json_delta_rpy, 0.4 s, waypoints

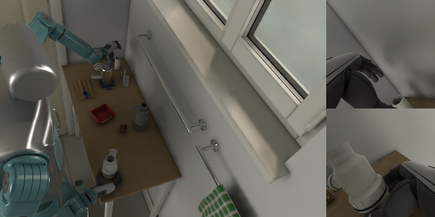R 337 -59 780, 35 88 -31, 93 -37 0, 51, tips 15 12 124, 21 78 125, 4 79 126. L 509 620 893, 42 35 -84, -52 -66 -54, 68, tips 15 -5 125, 21 -87 126, 4 -87 126. Base. Camera 184 -605 1949, 34 56 -76, 93 -31 19

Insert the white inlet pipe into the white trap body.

{"right": {"position": {"x": 0.2, "y": 0.1, "z": -0.4}, "rotation": {"roll": 0.0, "pitch": -0.1, "yaw": 0.0}, "grip": 0.38, "thumb": {"thumb_x": 2.5, "thumb_y": 41.0, "thumb_z": -12.0}, "index": {"index_x": -0.5, "index_y": -25.6, "index_z": -6.2}, "middle": {"middle_x": 0.3, "middle_y": -12.9, "middle_z": -3.0}}, "left": {"position": {"x": 9.3, "y": 10.0, "z": -18.8}, "rotation": {"roll": -13.0, "pitch": 15.5, "yaw": -1.7}, "grip": 0.52, "thumb": {"thumb_x": -0.2, "thumb_y": -8.5, "thumb_z": 0.0}, "index": {"index_x": 0.0, "index_y": 9.8, "index_z": 0.0}, "middle": {"middle_x": 0.0, "middle_y": 8.5, "middle_z": 0.0}}}
